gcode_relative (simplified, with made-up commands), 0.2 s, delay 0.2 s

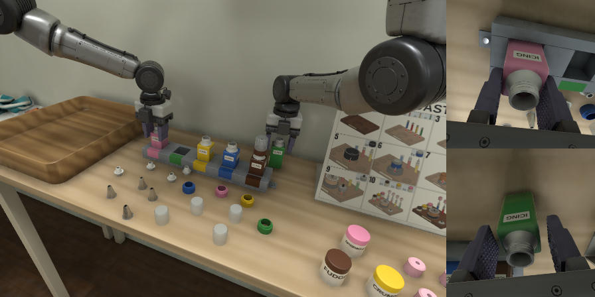R 305 -174 76, 0 0 -100, 13 -99 0, 56. L 196 187 83, 0 0 -100, -4 -100 0, 39. Base. Camera -349 -199 422, 82 25 -51, 33 -94 6

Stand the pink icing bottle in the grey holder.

T1 G91 G1 X0.0 Y0.0 Z0.0 A0.0 B0.0 C0.0 S36.1
T2 G91 G1 X0.0 Y0.0 Z0.0 A0.0 B0.0 C0.0 S50.1
